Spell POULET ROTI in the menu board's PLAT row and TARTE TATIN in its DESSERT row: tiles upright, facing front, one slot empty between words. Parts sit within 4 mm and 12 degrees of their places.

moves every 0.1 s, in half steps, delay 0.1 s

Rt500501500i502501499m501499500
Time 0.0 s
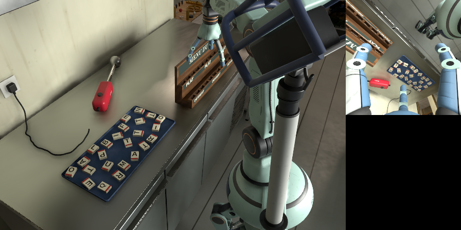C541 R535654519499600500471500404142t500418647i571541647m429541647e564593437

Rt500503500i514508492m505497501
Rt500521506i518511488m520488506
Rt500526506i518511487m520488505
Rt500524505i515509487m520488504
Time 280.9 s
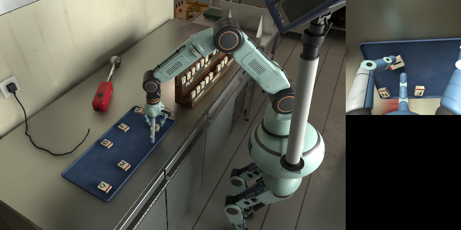C541 R477732495500600500410500456099t500473647i598557626m471517647e547619494

R500526500
R500520500
R500512500
R500506500
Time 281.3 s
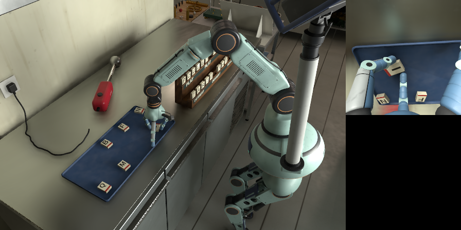C541 R477737495500600500410500457099t500473647i598557627m471517647e545621494

hold
hold
hold
Rt500502500m508496500
hold
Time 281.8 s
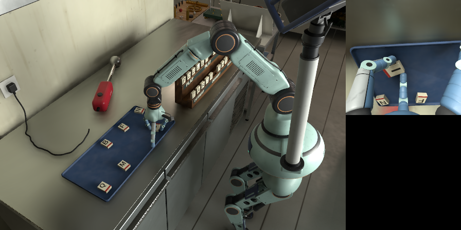C541 R477737495499600500410500457098t500474647i598557626m472516647e545621494

hold
Rm503497500
Rt500503498m504496499
Rt500504497m505494498
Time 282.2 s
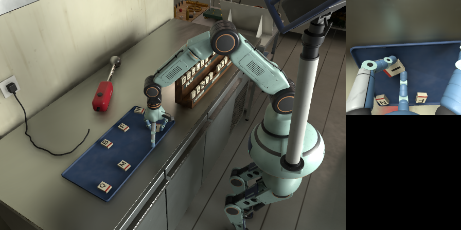C541 R477737495499600500410500457094t500474647i598557627m478514647e545621494

Rt500505496m506494498
Rt500506497m506493497
Rt500507498m506492497
Rt500507499m506491496
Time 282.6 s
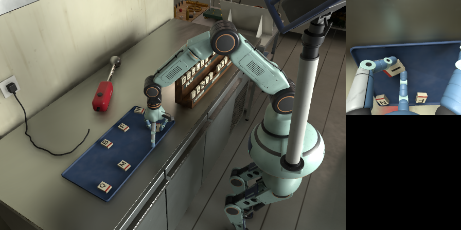C541 R477737495500600500410500457092t500475645i598557627m479513647e545621494

hold
hold
R504488501
R509474504500502502500
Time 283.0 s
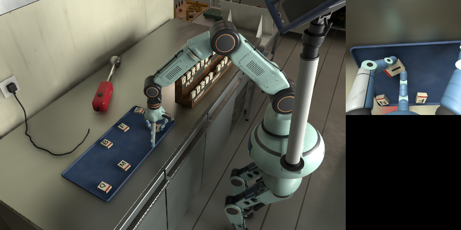C541 R477736495500600500410500457092t500475646i598557627m479513647e546621494

R523454514489510502500
R541442526478518497500
R566434549470528495500
R583436565468534495500
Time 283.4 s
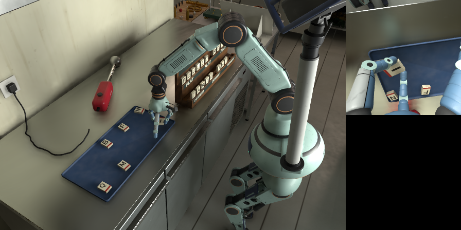C541 R486725500499599487405495469092t500475646i598557626m479513647e556612499

R593442576468536495500
R594450580470540497500
R593458584471542499500
R593464586475544502500
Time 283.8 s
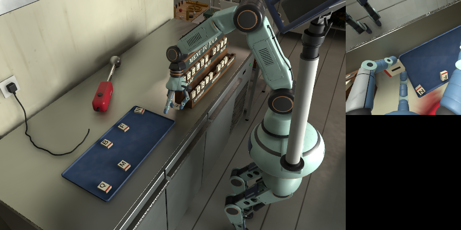C541 R506714517493594465400492499092t500475646i598557626m479513647e572603507

R591470583476546505500
R589472583478550505500
R587476583480550507500
R585480584483552510500
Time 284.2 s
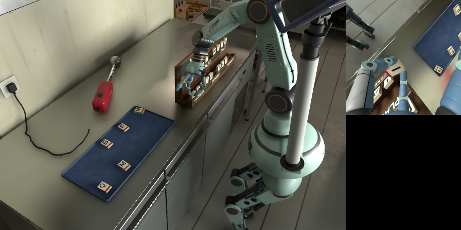C541 R525707534473586456407490536092t500475646i598557626m479513647e585599511

R583484584485552513500
R583484584486552515500
R582486585488552518500
R582488587491554519500
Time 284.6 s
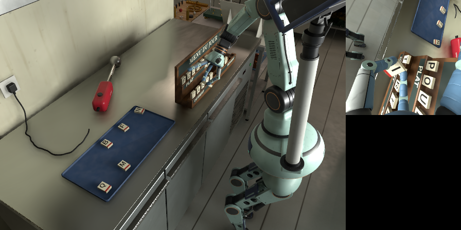C541 R542703553447576463430485570092t500475646i598557626m479513647e593597515

R581490589493554521500
R580492589494550523500
R581496593498548526500
R581498600500548527500
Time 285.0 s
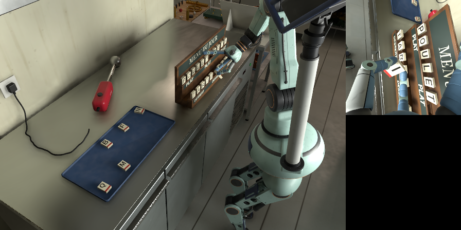C541 R559701573424563484464479591092t500475646i598557626m479513647e600599523

R580500603504548528500
R578502605508544529500
R575506608511542529500
R570510611516538528500
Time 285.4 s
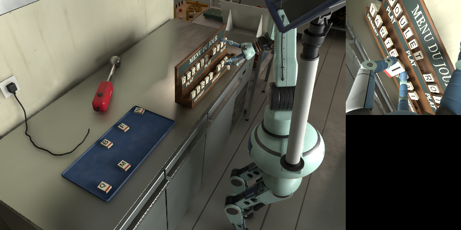C541 R576700597412544514501471596092t500475646i598557626m479513647e611605538

R565514614520536527500
R557520616525534526500
R542530617529532525500
R528538616531532526500
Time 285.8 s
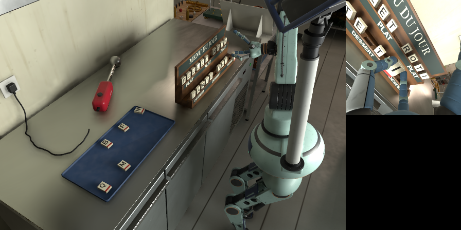C541 R589703622412521542531459586092t500475646i598557626m479513647e621618554

R506542596529530523500
R489544573528526519500
R480536542518516510500
R479526520509506504500
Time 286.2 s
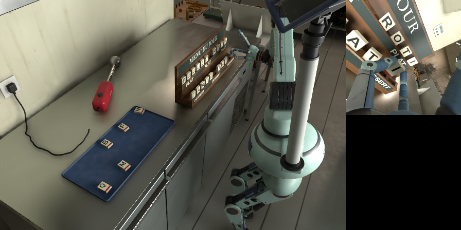C541 R589711639419500559551450570092t500475646i598557627m478513647e622634567

R484514506
R491506502
R496502501
hold
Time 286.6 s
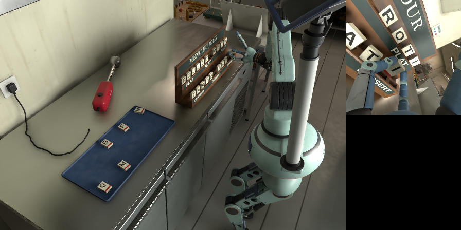C541 R588712640419499559552449569092t500475646i598557626m478513647e620636569

hold
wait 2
R500504500500498500500
R500508502500496500500
R501514502500494500500
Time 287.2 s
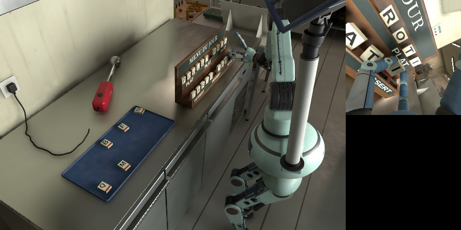C541 R587713640419499558550449570092t500475646i598557627m478513647e621637569

R502520500500492500500
R500522500
R500522500
R498516500
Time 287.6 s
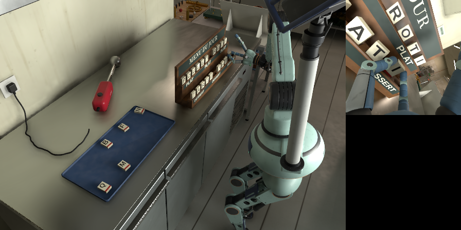C541 R587718640417499555548449571092t500475646i598557626m478513647e622641572

R500510500
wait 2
R500500500
hold
Rt500497500m492504500
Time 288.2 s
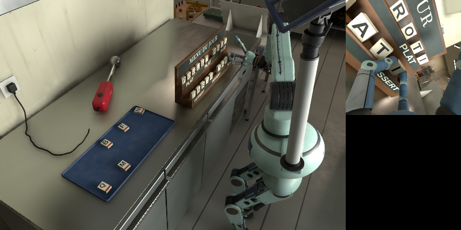C541 R587719640417499555548449571092t500475646i598557626m478513647e622642572

Rt500496500m489507500
Rt500494500m489506499
Rt500497500
Rt500501500m499500500
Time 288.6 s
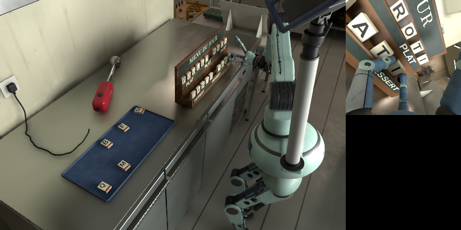C541 R587719640417499555548449571104t500470646i598557626m468519646e622642572

Rt500503500m503498501
hold
hold
hold
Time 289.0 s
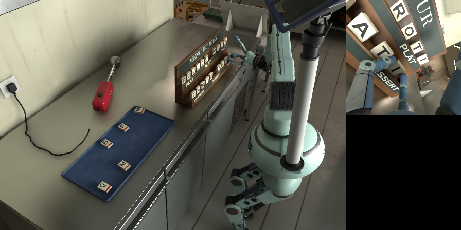C541 R587719640417499555548449571100t500473646i598557626m470517647e622642572

hold
R506498491498502501500
R509494480493502502500
R502486455483498504500
R487480433470492505500
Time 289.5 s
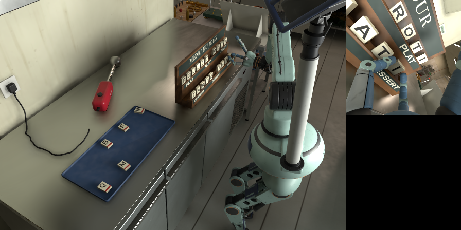C541 R589718637417500556549452573100t500473646i598557627m471517647e623639570

R468470412457482506500
R452466400451474509500
R441464393451470507500
R434462390454468501500
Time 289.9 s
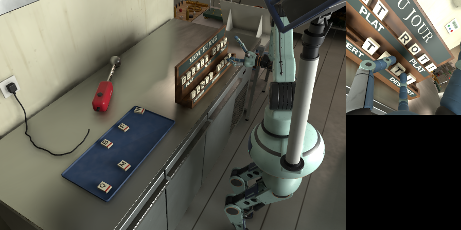C541 R581713617410511542540481590100t500473646i598557627m471517647e618624560

R428462390457468498500
R425464392460466495500
R425464394465462490500
R424464396468460486500
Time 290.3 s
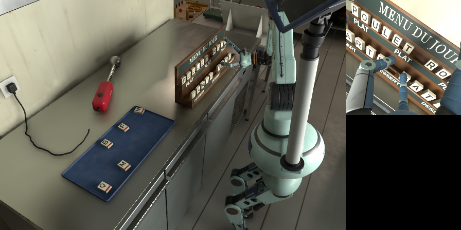C541 R565705593404523516518509598100t500473646i598557627m471517647e609612547

R422464397471458483500
R420466397476456478500
R419468400483452475500
R418468404488450472500
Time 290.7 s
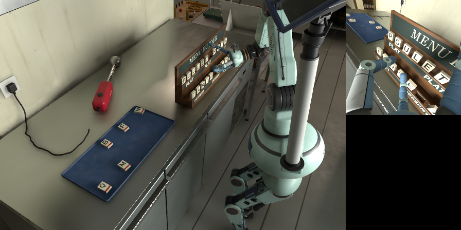C541 R548698570409536482491527596100t500473646i598557627m471517647e598603532

R416470406493450468500
R415474410498452467500
R414476414502452466500
R410480419508454465500
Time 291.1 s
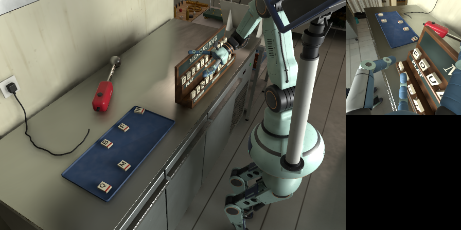C541 R531693549432554450466536587100t500473646i598557627m471517647e590599519

R407484424514460466500
R405488426518464467500
R397494430522470468500
R392502437525476471500
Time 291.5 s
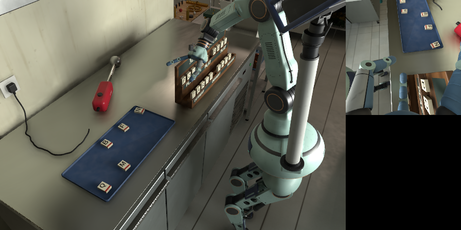C541 R512690532466574443451538579100t500473646i598557627m471517647e581600512

R385514446529484474500
R381524455532494477500
R378536469533502481500
R379548481534508486500
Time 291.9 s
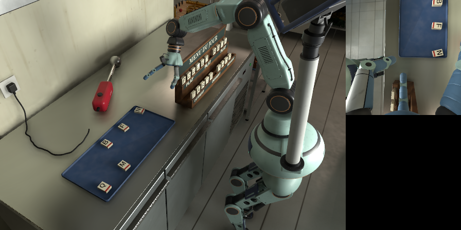C541 R487694522488590459451530582099t500473646i598557626m471517647e564608510

R384562495533516489500
R388572506532522493500
R397580517529520499500
R410588522522516501500
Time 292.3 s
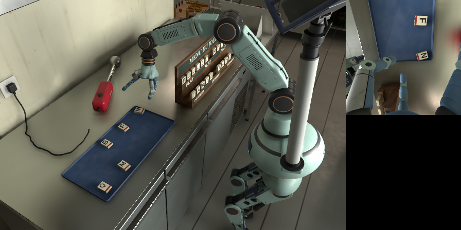C541 R462708522493598483463513592099t500473646i598557626m471517647e545625509

R431588523512510501500
R452578519504506501500
R476558515
R492538508500500500500
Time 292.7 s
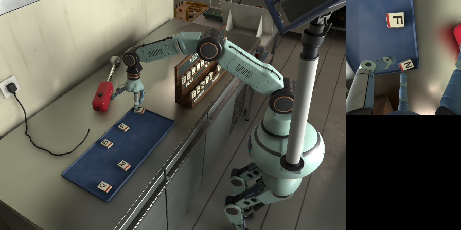C541 R449725526492599491469506595099t500473646i598557627m471517647e534640510

R499518504
hold
R501502502
hold
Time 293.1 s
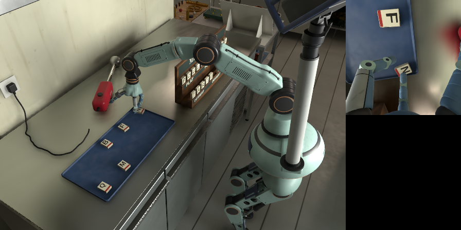C541 R448729526492599491469506595099t500473646i598557627m471517647e533642510

hold
R500500500
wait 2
R500508500498502500500
R500518498
R500522500
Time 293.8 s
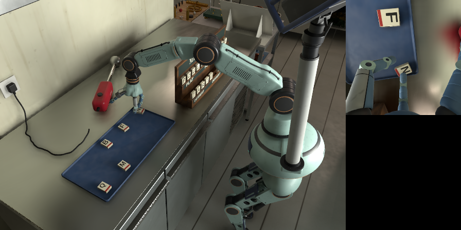C541 R448729526492599491469507595099t500473646i598557626m471517647e533642511

R500520500
R500516500
R499510498
R496506491
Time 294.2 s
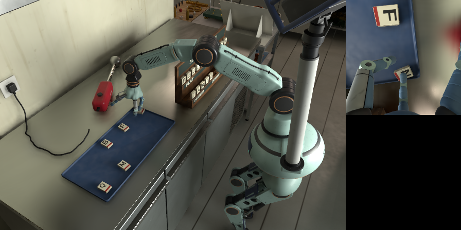C541 R448733526492599490469507595099t500473646i598557626m471517647e532644511

R492504484
R488504481m498501500
R490502483m496502501
R493494494m496502501
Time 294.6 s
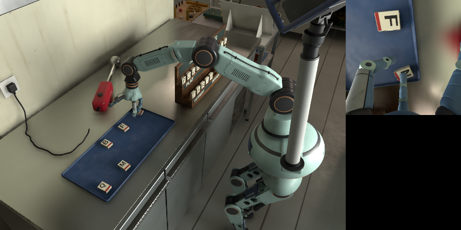C541 R447734524492599491469507595099t500473646i598557627m471517646e531645510

R494484507500500498500m496502501
R495480519505500495500m499500500
R496484524510500492500m502499500
R496490524510500492500
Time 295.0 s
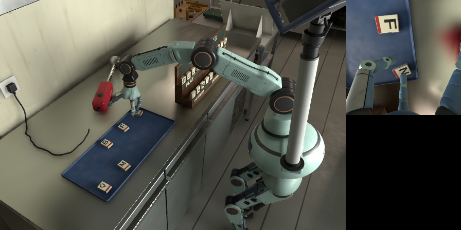C541 R446731526495600493469505595102t500473646i598557627m468518647e530648510

R495494521510500492500
R498498518508500494500
R497498512
hold
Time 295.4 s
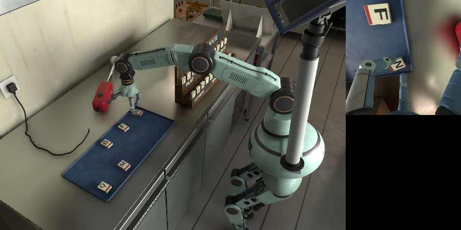C541 R445729530500600499470501595100t500473646i598557627m470517647e528653510

R499500504
hold
R500500500
hold
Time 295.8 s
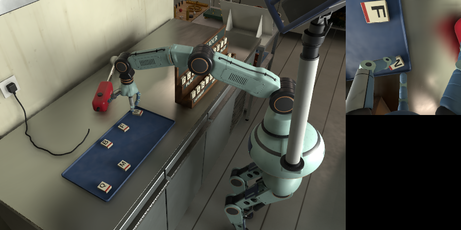C541 R445729530500600499470501595100t500473646i598557626m470517647e528653510

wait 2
R502504500
R502508500
R502516500502498500500
R502524500
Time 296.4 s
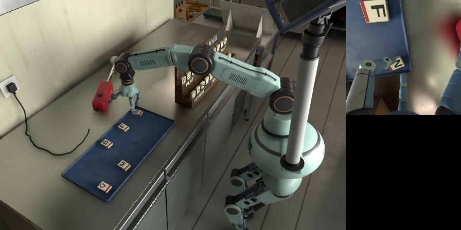C541 R445731531500600500469500595100t500473646i598557627m470517647e528653510

R502528500500498500500
R502528500
R500520500
R500512500
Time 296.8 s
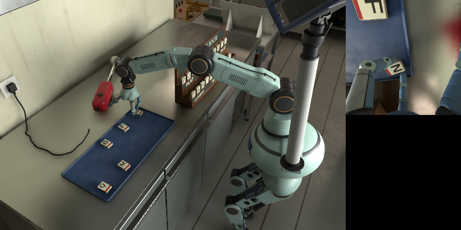C541 R446736531500600500468500595100t500473646i598557627m470517647e528654510

hold
hold
hold
Rt500502500m509495499
hold
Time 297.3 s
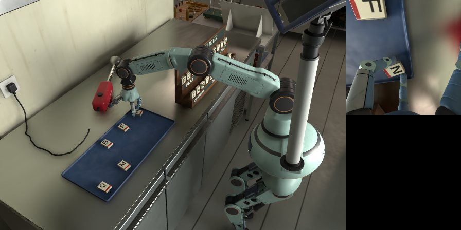C541 R445737531500600500468500595099t500474646i598557626m471517647e527655510

Rm507496500
Rm504498500
Rt500503500m504496500
Rt500505499m506495499
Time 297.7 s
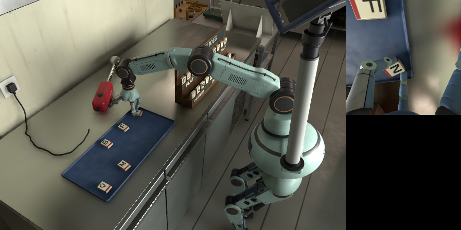C541 R446737531500600500468500595094t500474647i598557626m478514647e527655510

Rt500507498m506494498
Rt500507497m507493497
Rt500507497m506492496
Rt500507497m506491495
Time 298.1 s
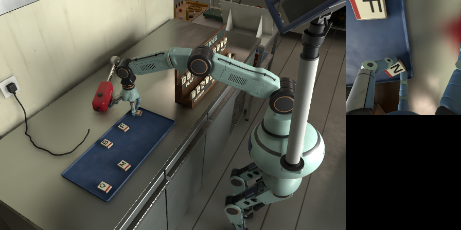C541 R446737531500600500468500595092t500476646i598557626m479514647e527655510

hold
hold
R500488500
R502472499501500502500
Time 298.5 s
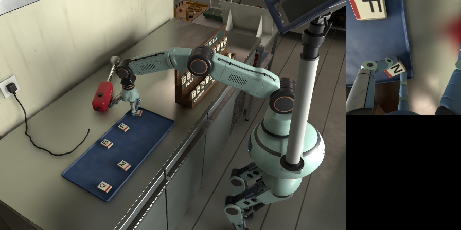C541 R446736531500600500468500595092t500476646i598557627m478514646e528655510

R510448494
R521426489
R541410485500498500500
R562402482499498498500
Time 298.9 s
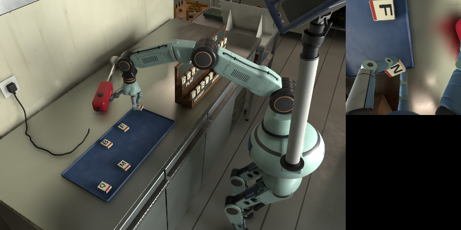C541 R450722529498600501468499595092t500476646i598557627m478514646e533641508

R584404485499500496500
R595416490499502494500
R605424500498506491500
R610434512498508491500
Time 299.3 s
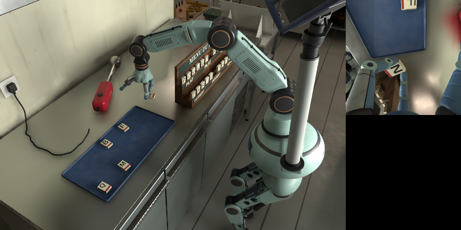C541 R470703526502600500469500595092t500476646i598557627m478514646e550618506

R615444525500510492500
R619450535500514492500
R621454543500518492500
R619460551501520494500
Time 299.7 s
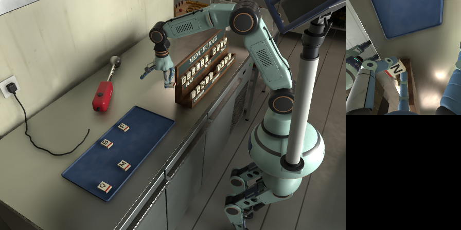C541 R495692533506600499479502598092t500476646i598557627m478514646e569604505

R619466559505524497500
R616472565510524500500
R613478570519522507500
R608482571529520515500
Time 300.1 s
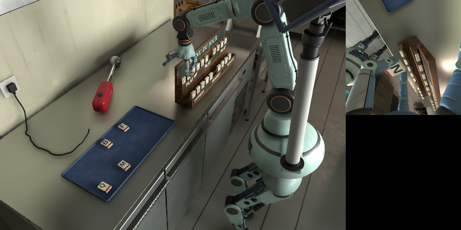C541 R520686547504600506496494600092t500476646i598557627m478514646e588596501

R603486570536518521500
R600490573540518522500
R598494581540518520500
R597496585537520517500
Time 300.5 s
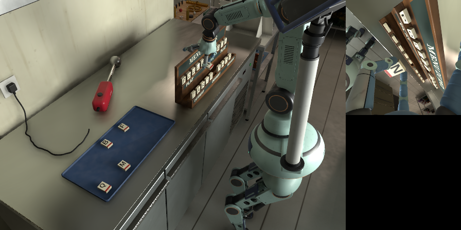C541 R542684563490594533512468594092t500476646i598557626m478514646e606592489

R596500591538520515500
R595504595536520515500
R590508598534518514500
R587512601534516512500
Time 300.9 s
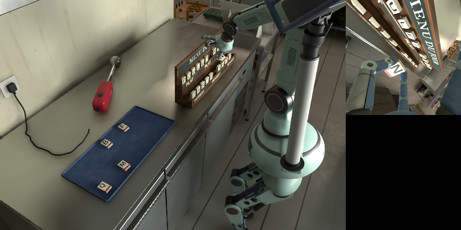C541 R561684583486581557529449581092t500476646i598557626m478514646e608592482

R583516602530512511500
R582518604527508515500
R581522610527504517500
R578526611524500520500
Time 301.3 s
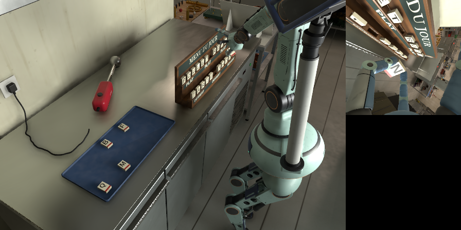C541 R578688606483566573540437567092t500476646i598557626m478513646e601592494

R572532612521496525500
R566536610522492530500
R555544604521486534500
R545548597520480538500
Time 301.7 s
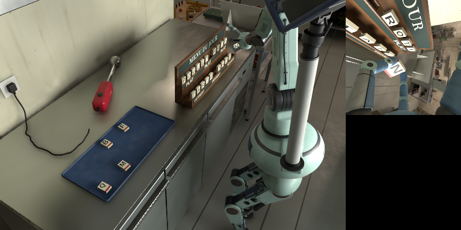C541 R590695626468552579548437561092t500476646i598557626m478513646e600596515

R535552586519474542500
R525554576518470543500
R516552561520464546500
R509548547522460546500
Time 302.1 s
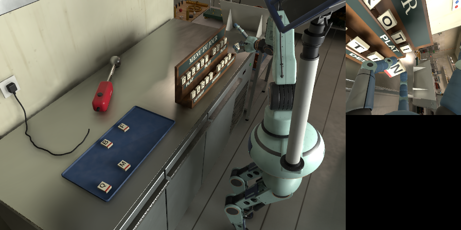C541 R595704644440528575553444564092t500476646i598557626m478513646e612612548

R504540534519462540500
R501534523515468530500
R497524514512480519500
R494516509506490508500
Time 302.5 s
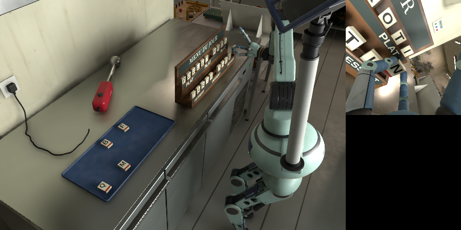C541 R595712650418500557549449570092t500476646i598557626m478513646e625640571

R495510505503496503500
hold
hold
hold
